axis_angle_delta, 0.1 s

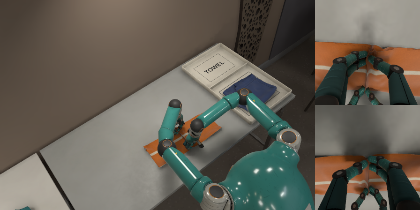R 481 36 817, 17 4 -99, -1 100 4, 0, tips 0 -8 143, 12 9 145, -12 9 145. L 610 35 816, -4 0 -100, 0 -100 0, 1, tips 0 10 143, 12 -8 144, -12 -9 145. Base. Camera -257 657 2367, 55 -32 -77, -57 -82 -7

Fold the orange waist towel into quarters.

right position: 0.0 -0.1 0.0; rotation: -0.99 0.16 0.01 0.3; thumb: 0.0 1.0 -0.5; index: 0.0 -1.0 -0.3; middle: 0.0 -1.0 -0.4
left position: 0.0 0.0 0.1; rotation: 0.15 0.96 -0.24 0.3; gripper: 0.0; thumb: 0.0 -1.1 -0.5; index: 0.0 0.8 -0.2; middle: 0.0 0.8 -0.3
base: 0.0 0.0 0.0
